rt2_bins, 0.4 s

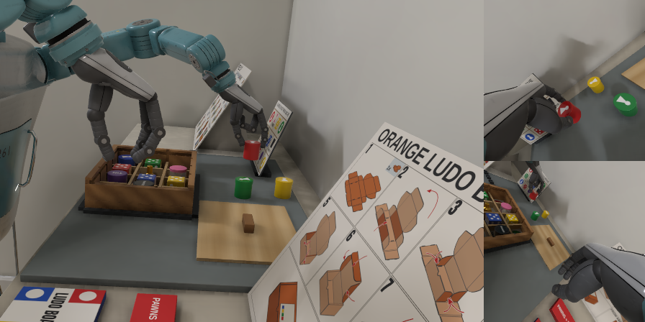R 456 -319 186, 0 -1 -100, 94 34 0, 22, tips 15 29 124, 21 65 125, 4 65 125. L 665 119 114, 0 0 -100, -99 -14 0, 8, tips 16 -44 123, 21 -94 125, 5 -40 64. Base. Camera 557 -915 347, 10 96 -26, 99 -8 10

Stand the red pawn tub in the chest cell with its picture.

0 128 128 128 128 128 128 198 128 128 128 128 128 128 128 128 128 74 112 153 129 128 189 255 128 128 128 128 128 128 128 128 128 128 128 128
